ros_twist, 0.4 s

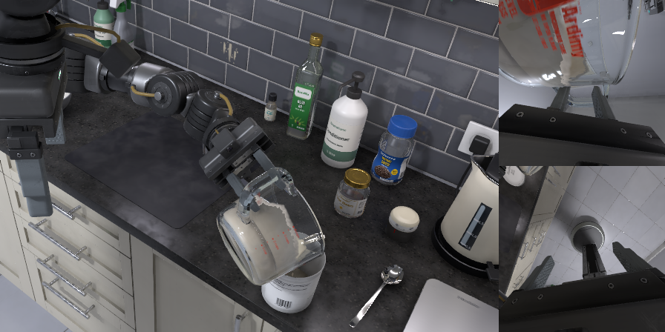R 388 7 1340, 0 0 -100, 0 -100 0, 110. L 657 108 1202, 29 -96 -3, 74 20 64, 40. Camera 488 -435 1679, 20 77 -61, 98 -18 10

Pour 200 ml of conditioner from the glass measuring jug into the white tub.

right_twist: {linear: {x: 0.000, y: 0.000, z: 0.000}, angular: {x: 0.00, y: 0.00, z: 0.00}}
right_gripper: {position: 0.110}
left_twist: {linear: {x: 0.010, y: 0.004, z: 0.006}, angular: {x: -0.04, y: 0.05, z: 0.00}}
left_gripper: {position: 0.080}
